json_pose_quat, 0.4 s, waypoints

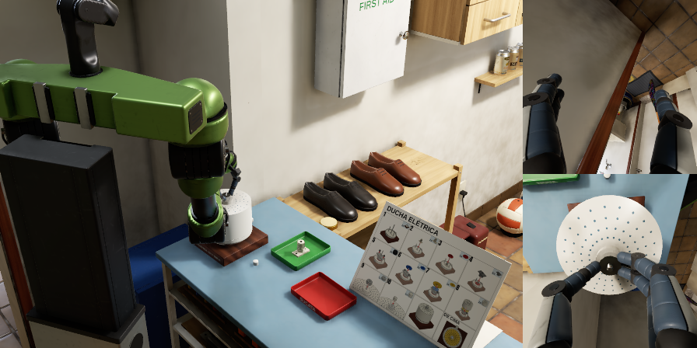R 619 -42 1063, -2 0 -100, -88 48 2, 22, tips 0 -21 145, 12 18 146, -12 18 146. L 532 686 1112, 33 34 -88, -94 6 -33, 126, tips 0 75 145, 12 -74 147, -12 -74 147. Base. Camera -994 -765 2129, 82 30 -49, 34 -94 -2
{"right": {"position": [0.619, -0.042, 1.063], "rotation": [0.007, 0.510, -0.860, -0.005], "gripper": 0.022, "thumb": [0.000, -0.021, 0.145], "index": [0.012, 0.018, 0.146], "middle": [-0.012, 0.018, 0.146]}, "left": {"position": [0.532, 0.686, 1.112], "rotation": [0.247, -0.685, 0.686, 0.004], "gripper": 0.126, "thumb": [0.000, 0.075, 0.145], "index": [0.012, -0.074, 0.147], "middle": [-0.012, -0.074, 0.147]}, "base": [0.000, 0.000, 0.000]}

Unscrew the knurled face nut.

{"right": {"position": [0.620, -0.043, 1.064], "rotation": [0.000, 0.656, -0.755, 0.000], "gripper": 0.023, "thumb": [0.000, -0.023, 0.145], "index": [0.012, 0.020, 0.146], "middle": [-0.012, 0.020, 0.146]}}
